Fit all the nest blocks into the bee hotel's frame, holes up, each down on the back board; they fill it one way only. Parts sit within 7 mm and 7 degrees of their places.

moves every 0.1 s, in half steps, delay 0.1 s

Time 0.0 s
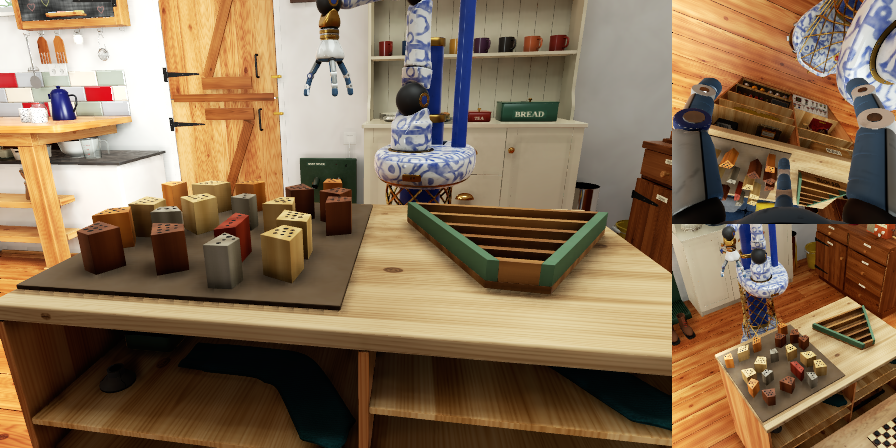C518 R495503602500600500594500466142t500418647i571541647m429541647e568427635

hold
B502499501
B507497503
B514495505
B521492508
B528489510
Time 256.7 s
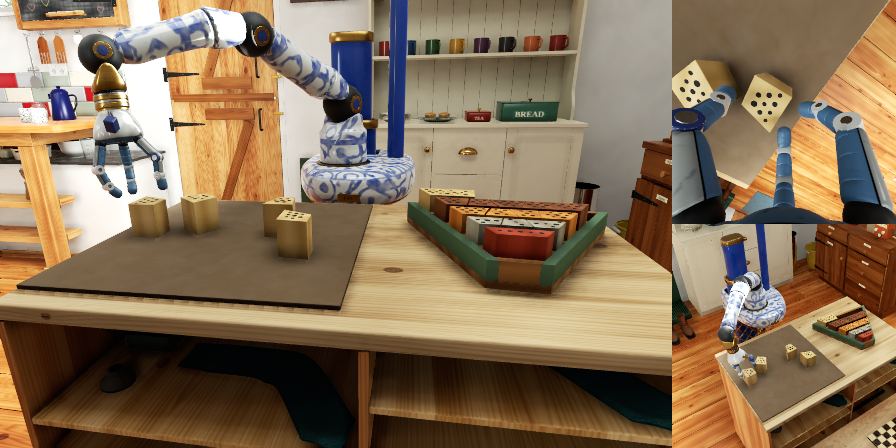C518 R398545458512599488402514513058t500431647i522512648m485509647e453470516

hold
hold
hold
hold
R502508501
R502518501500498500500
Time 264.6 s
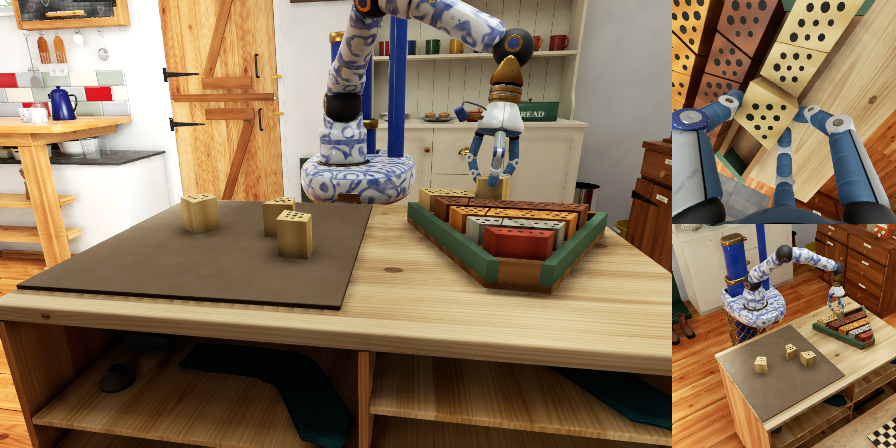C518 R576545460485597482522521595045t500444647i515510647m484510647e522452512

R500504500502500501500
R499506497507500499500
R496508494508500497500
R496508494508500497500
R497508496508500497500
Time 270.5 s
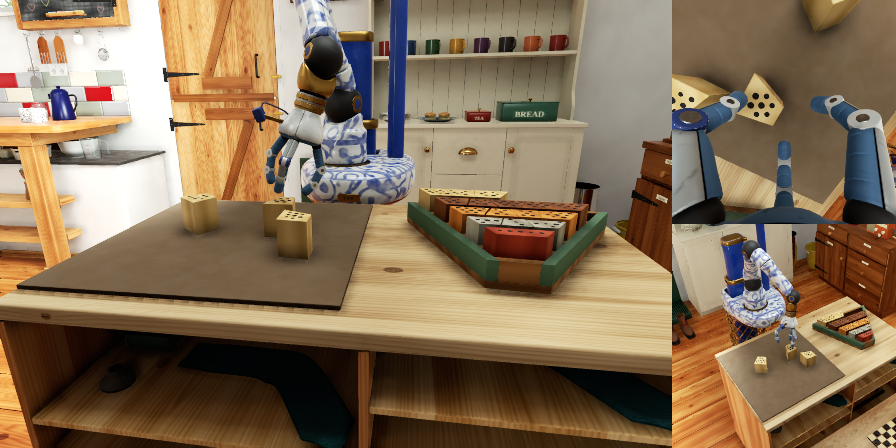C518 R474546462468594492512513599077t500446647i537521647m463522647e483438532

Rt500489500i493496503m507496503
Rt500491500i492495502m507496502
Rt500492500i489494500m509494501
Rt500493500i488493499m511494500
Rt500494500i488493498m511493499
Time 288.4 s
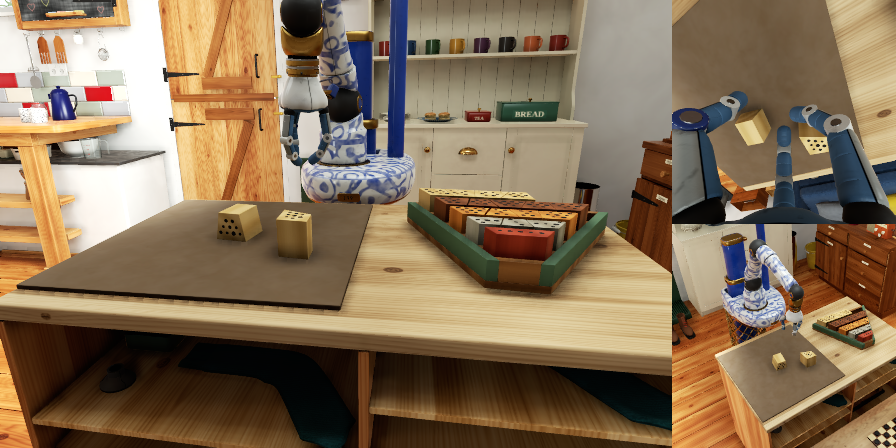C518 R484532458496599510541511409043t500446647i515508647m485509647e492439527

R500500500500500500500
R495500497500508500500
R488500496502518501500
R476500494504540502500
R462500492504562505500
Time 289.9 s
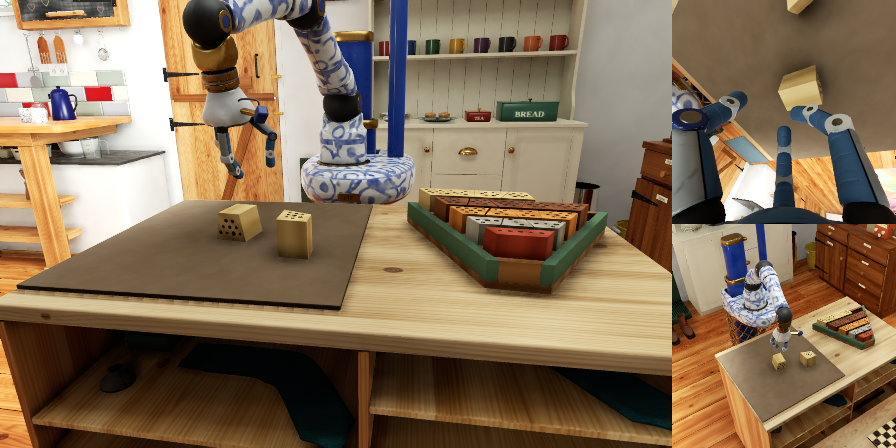C518 R451539450508596529402513486043t500446647i515508647m485509647e481464503

R458544490513564518500
R470532493507544513500
R484520496503524508500
R496510500501510503500
R500506500
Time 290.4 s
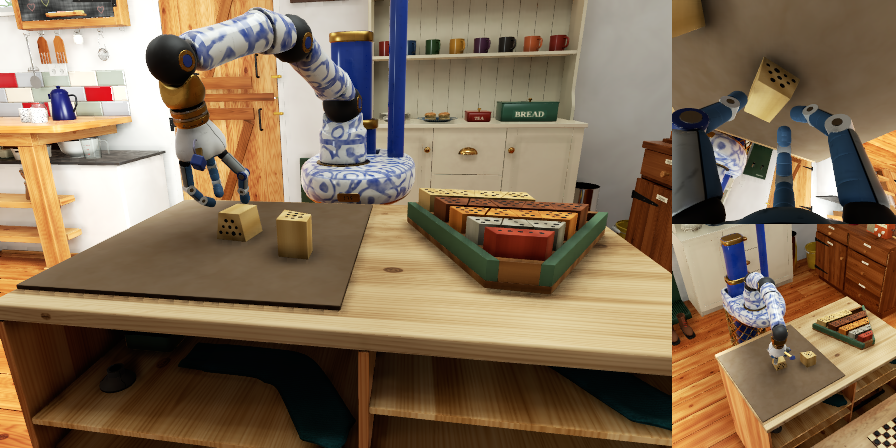C518 R443548448510594533405500531043t500446647i515508647m485509647e476476498

hold
R500500500
hold
R500500500
hold
Rt500494500i505503500m495502500
Rt500487500i509506500m491505500
Ri509506500m491505500
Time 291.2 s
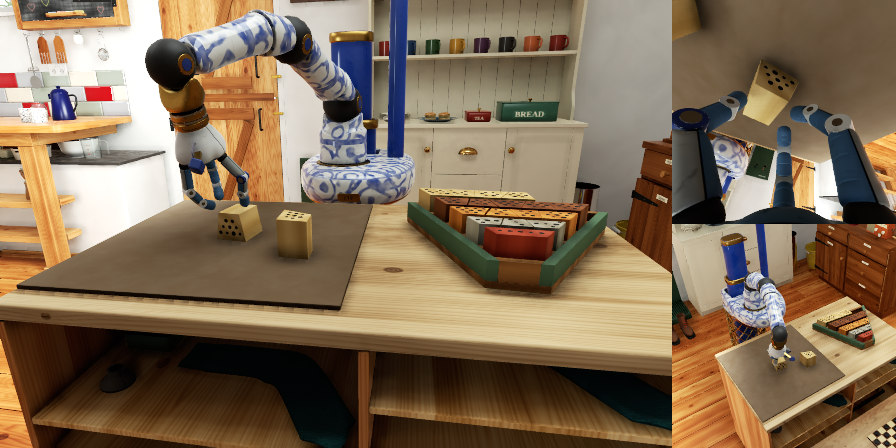C518 R443549448511594533405500531052t500440647i518510647m482510647e476476498

Rt500492500i508505500
hold
hold
hold
hold
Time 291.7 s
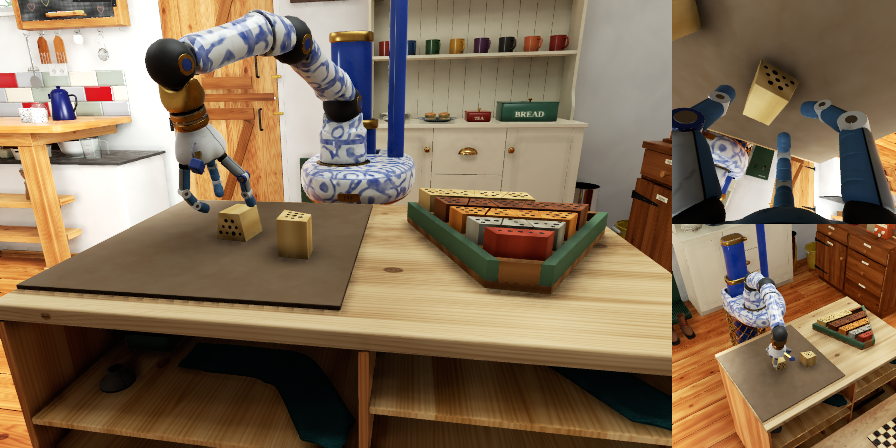C518 R443549448511594533405500531068t500433647i526515647m475514647e476476498

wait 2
R500498500
R501494498502500501500
R499494497
R500502500
R499508502
R500510500
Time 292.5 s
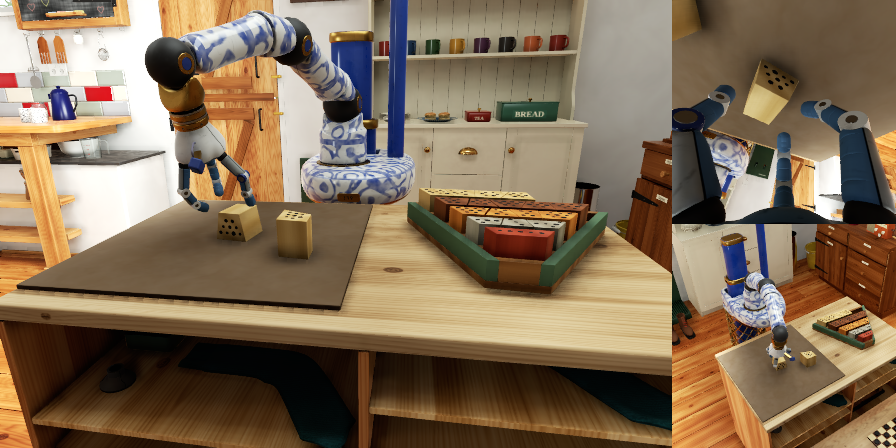C518 R443549448510594533405500531068t500433647i526515647m475514647e476476497

R500512500
R501512503
R501510503
R501510503
R501512503
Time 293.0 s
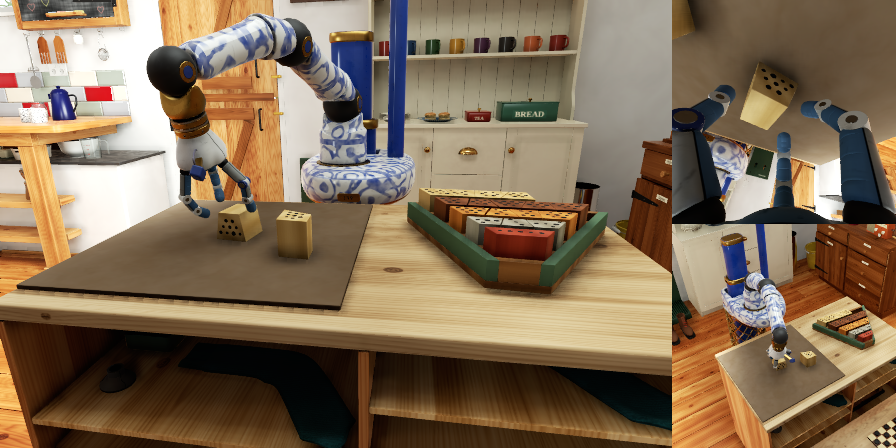C518 R443552449510594533405500531068t500433647i526515647m475514647e476477497

R500510500
R500510500
R499512502
R501510503
R502510501
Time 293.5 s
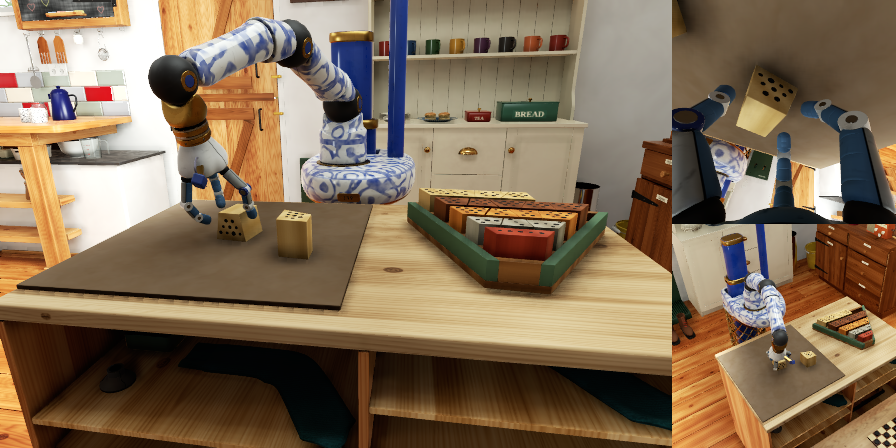C518 R443555449510594533405500531068t500433647i526515647m475514647e476477497

R502510501
R499512502
R499512502
R500510500
R502510501
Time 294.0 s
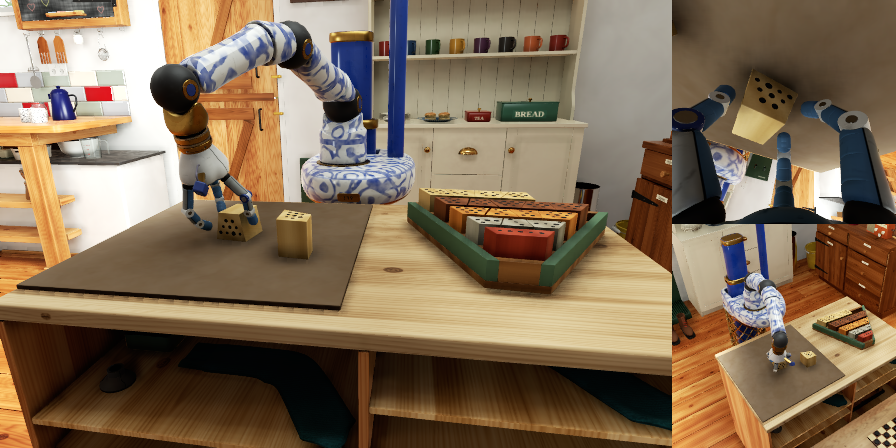C518 R444558449510594533405500531068t500433647i526515647m475514647e476478496

R501510503
R499510502
R500510500
hold
hold
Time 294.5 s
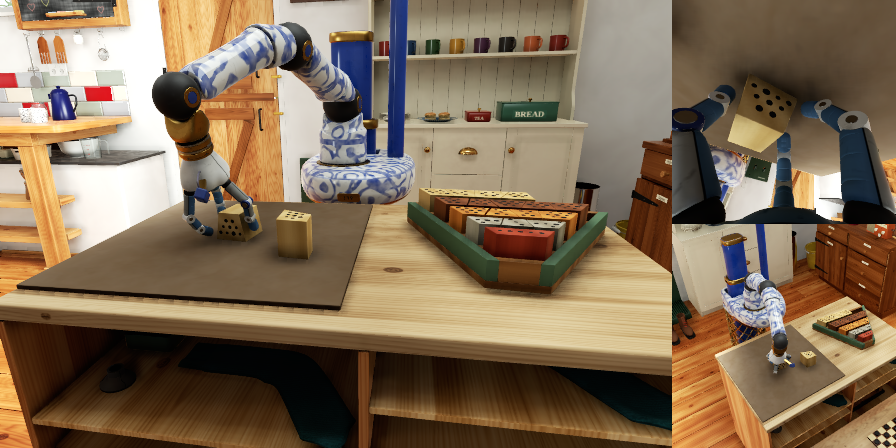C518 R444561449510594533405500531068t500433647i526515647m475514647e476479496

hold
Rt500511500i492495501m508495501
Rm508496502
Ri491495501m508496502
Rt500505499i491495499m510494498
Rt500505499i489493498m508495498
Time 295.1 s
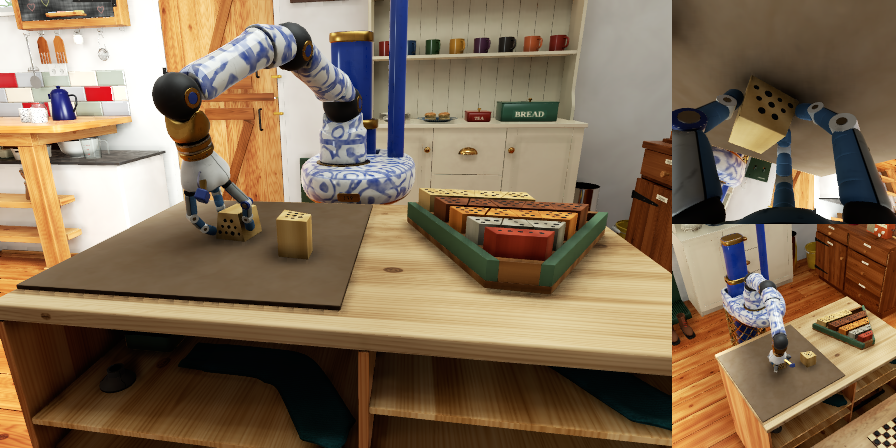C518 R444561449510594533405500531050t500442647i519512648m484510649e476479496

Rt500506499i489492497m508495497
Rt500508500m510493496
Rt500511500m511492495
Rt500513501i494493497m510491495
Rt500515501m508490494
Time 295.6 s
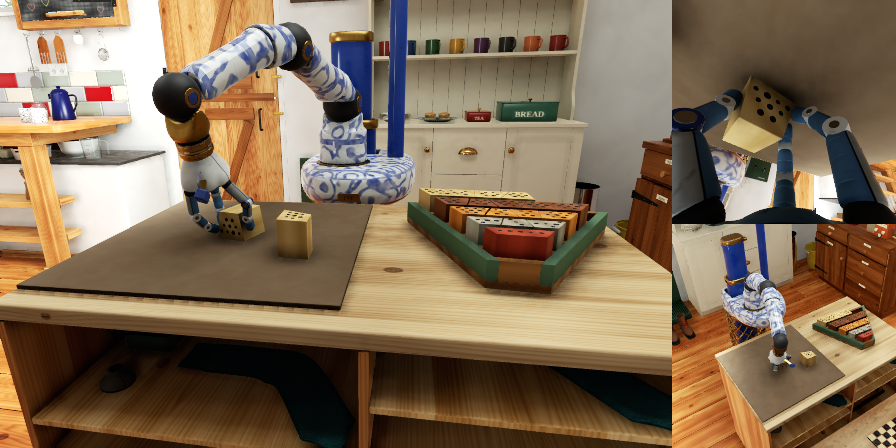C518 R444561449510594533405499531041t500442646i513510648m492507647e477479496

hold
hold
Rt500486499i508505499m492504499
Rt500482497i508504499
Rt500478495
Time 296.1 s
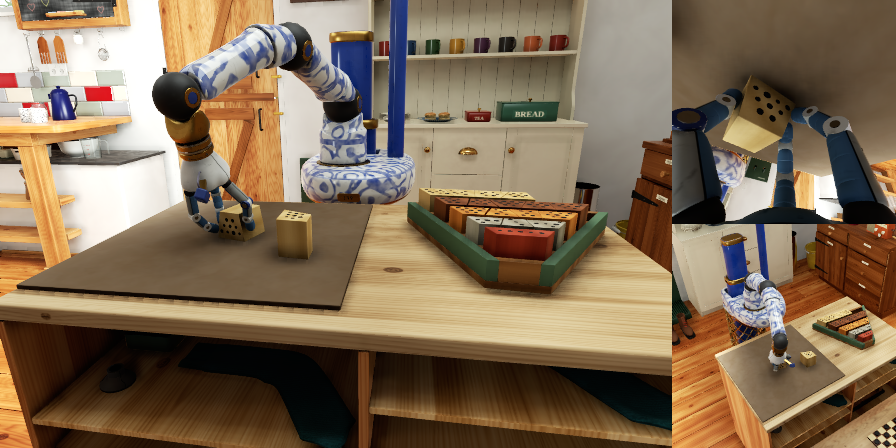C518 R444561449510594533405500531052t500433646i517512647m489508645e476479496

Rt500487498i510505500m491505500
Rt500500501i508503500m489505501
Rt500507503m491504501
Rt500509502
hold
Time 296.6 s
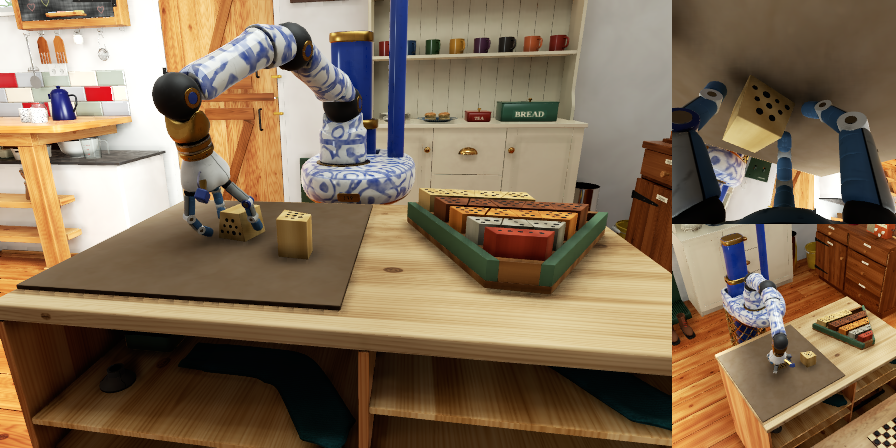C518 R444561449510594533405500531072t500427646i527517647m476514646e476479496

Rt500503501
Ri501499499
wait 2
R502498505504504500500
R504498509508508497500
R504498509511510497500
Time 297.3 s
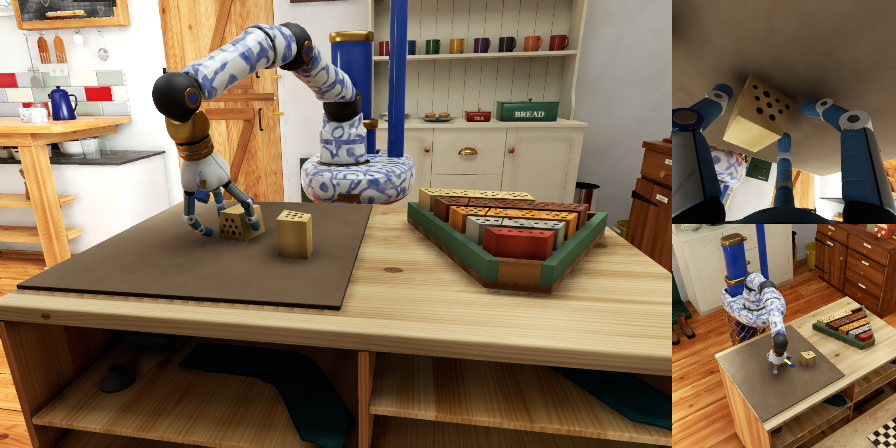C518 R444561450511593535405499533071t500430647i528516646m476515646e476480496

R503496508511510497500
R504496509509510496500
R504498509509508496500
hold
hold
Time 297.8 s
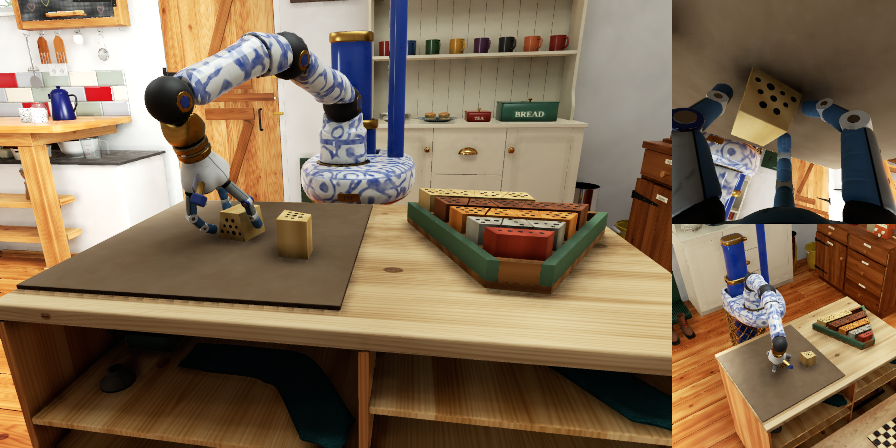C518 R445560452517589542408499540071t500430647i528516646m476515646e474485495

hold
Rt500512500i491495500m509494500
Rt500517500i492496502m507495502
Rt500516500i492496502m507495502
Ri490495500m509495500
Rt500509499i489493498
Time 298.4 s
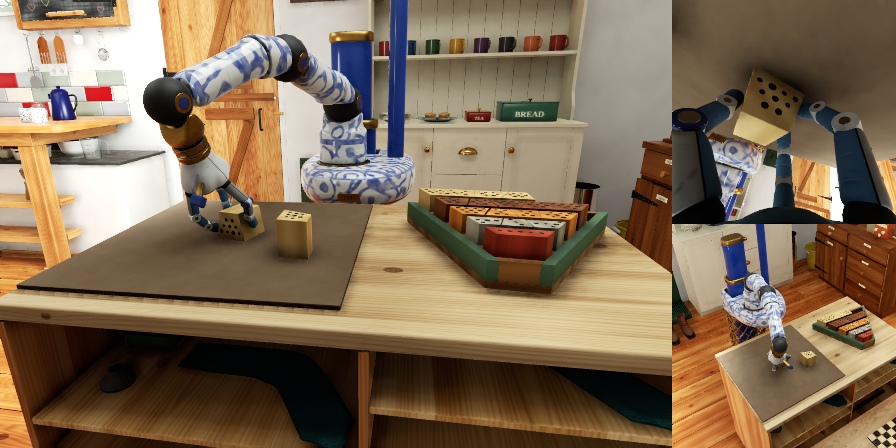C518 R445560452518589542408499540050t500444647i520513649m483510649e474485495

Rt500511499i489491497m512493497
Rt500514498i489488495m511492496
Rt500516498i489485493
Rt500518498i490483492
R502500501t500521498i493482492
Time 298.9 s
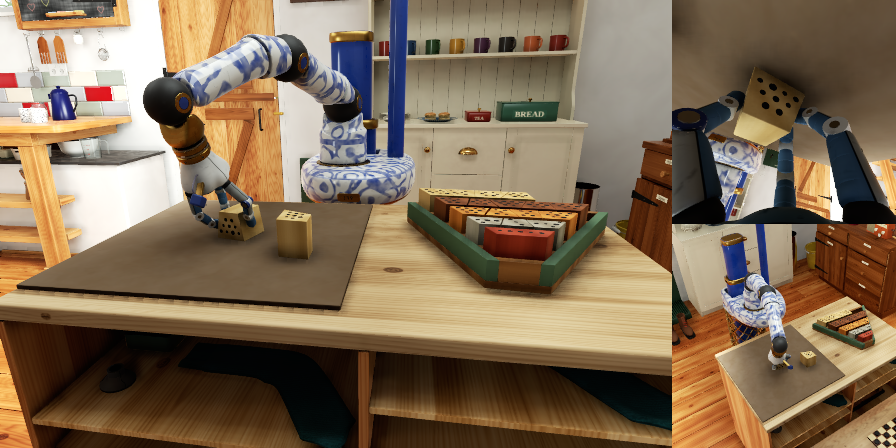C518 R445560453517589542408499540039t500445646i512510648m491509648e474485495

hold
hold
R497478501495496502500
R495452502488490505500
R491418500475480510500
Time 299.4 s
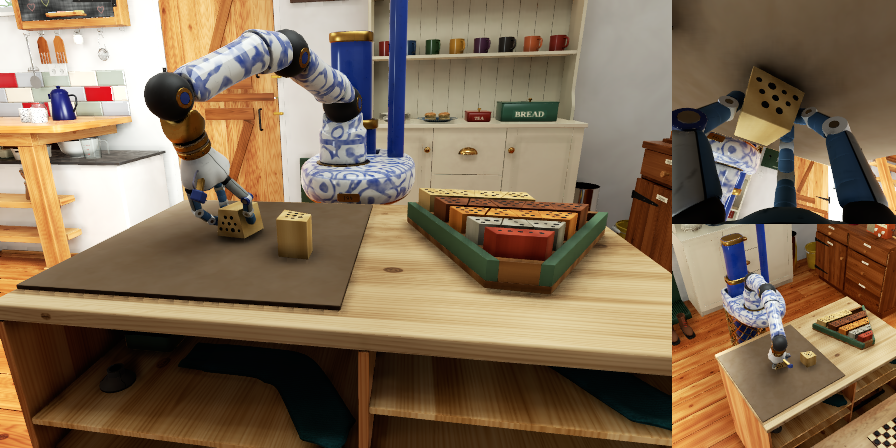C518 R445555453514591539407499537039t500445646i512510647m492509648e476478496

R487400498463470510500
R487414498454462510500
R488444496450458510500
R494472495447456507500
R498488495445456501500
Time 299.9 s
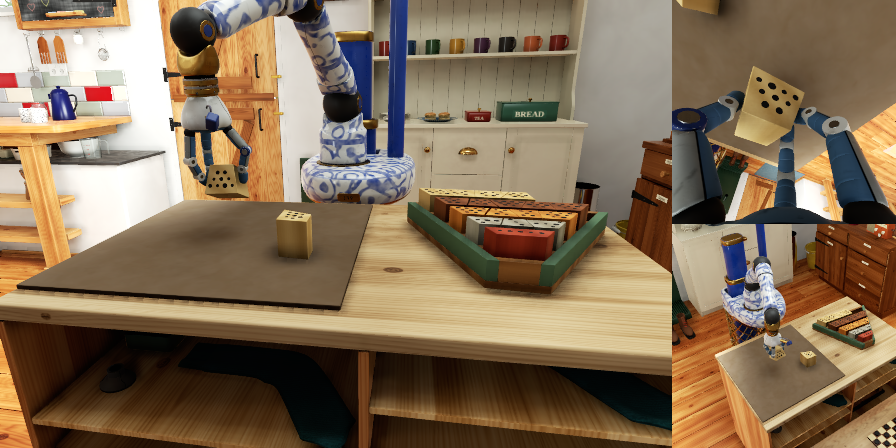C518 R441538450499600499400499503039t500445646i512510647m492509648e483449516

R502496496445456497500
R506498496446456492500
R512498499446456486500
R513506502447456482500
R514532507449456476500
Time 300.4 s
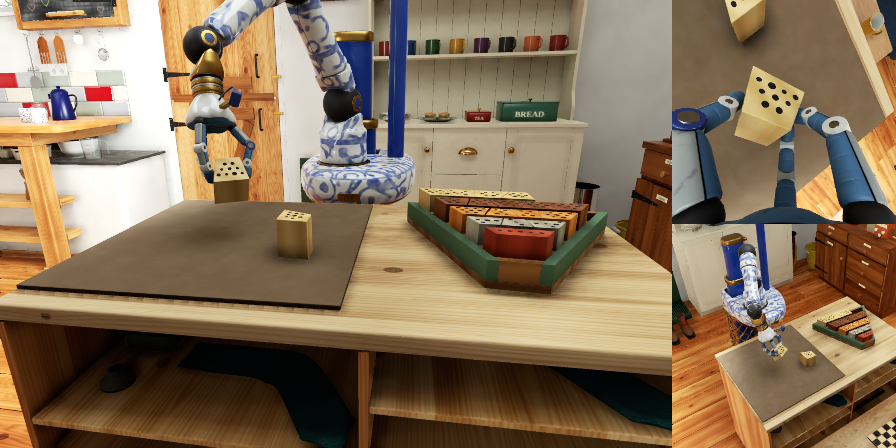C518 R444538449517587454407499462039t500445646i512510647m493509647e473441535

R518558509451456473500e375556537
R519564512453456469500
R519556516455458466500
R517542515463464467500
R512530515472472472500
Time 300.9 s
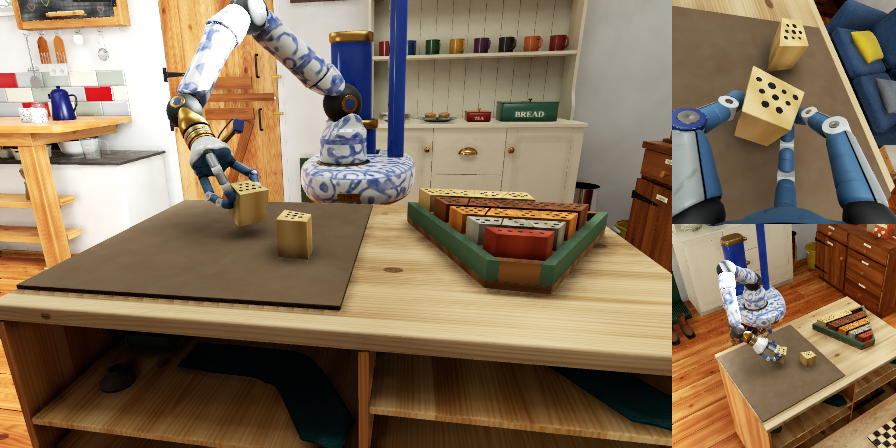C518 R451552452557556440428499430038t500445646i512510647m493509647e443460541

R508520511482482482500
R504512506491492491500
hold
R500502500499500497500
hold
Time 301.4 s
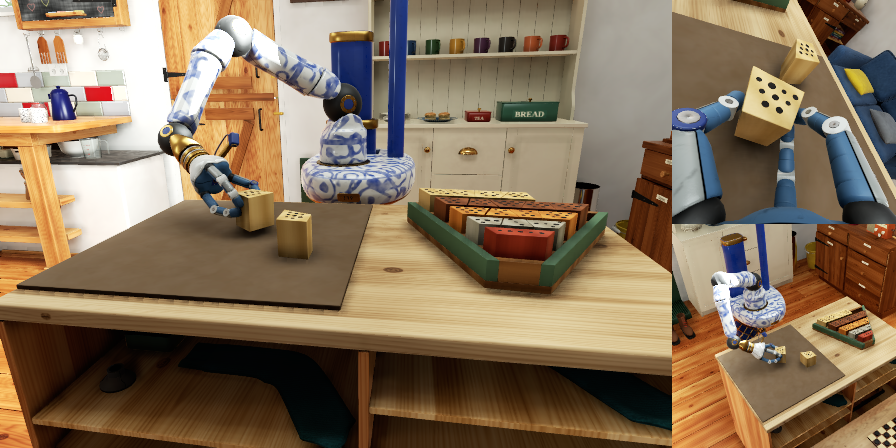C518 R452555454567545441434499425038t500445646i512510647m493509647e436469542

hold
hold
hold
R499504502502502496500
R499508502501502494500
R499510502501502494500
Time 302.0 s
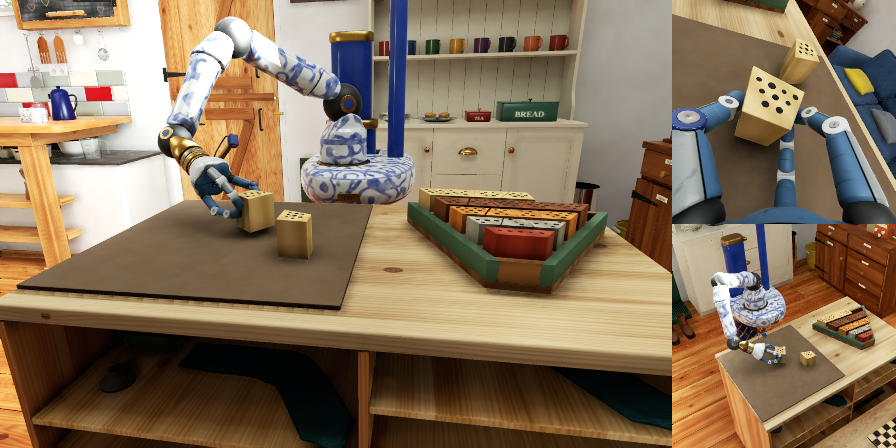C518 R452556454567544440433501425038t500445646i512510647m493509647e436470542

R499510502
R500508500
R500506500
R500506500
R500506500
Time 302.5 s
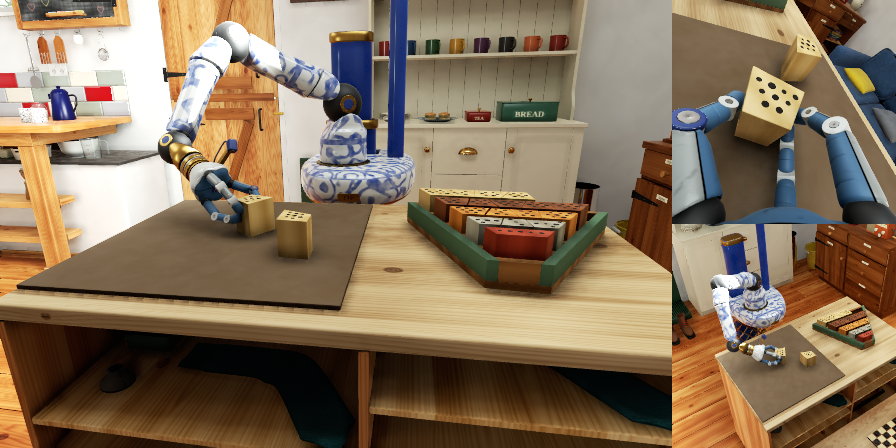C518 R452558454568543440433502426038t500445646i512509647m493509647e435472541

R500506500
R500498500
R500498500
hold
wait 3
Rt500489500i509505500m492505500
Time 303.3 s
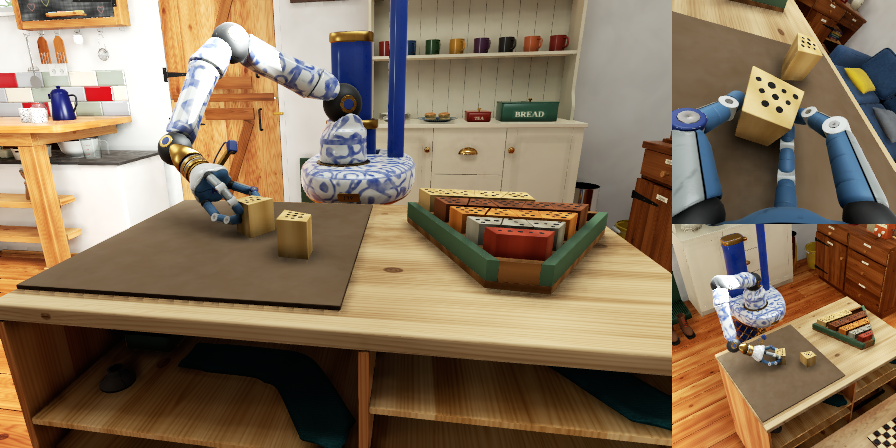C518 R452558454568543440433502426038t500445646i512509647m493509647e435472541

Rt500484499i507504499
Rt500480497m492504499
Rt500486498i509506500m491504500
Rt500502500i508504500m492502500
Rt500509502i507502500m494500500
